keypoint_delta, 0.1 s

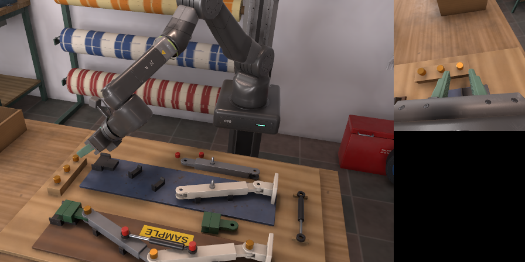R -303 622 838, -70 68 22, 30 0 95, 36. Base. Camera 717, 2 55 84, 100 -3 0

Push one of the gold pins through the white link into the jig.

R481518507
